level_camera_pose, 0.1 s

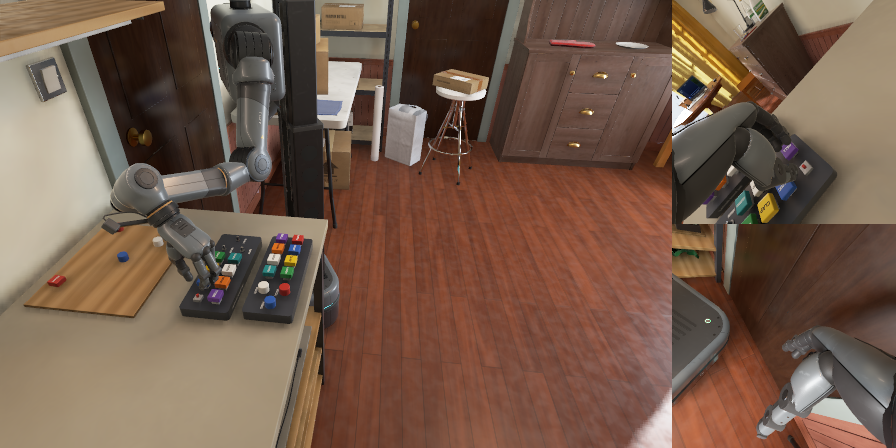R -395 900 1676, 23 97 8, -90 25 -36, 96, tips 17 -13 122, 29 106 123, 6 107 125, -18 107 121. L -289 580 614, 3 100 -3, -91 4 42, 28, tips 16 -24 123, 26 -69 124, 6 -69 123, -13 -42 57. Base. Camera 1468, 0 58 82, 100 -1 0
R401725669523597508410525464096t500500500i500500500m500500500r500500500 L428645404503600497409504542028t500500500i500500500m500500500r500500500 B500500500

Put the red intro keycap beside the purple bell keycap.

L417643406502600496429504571038t500505500i501494500m500495501r500502507
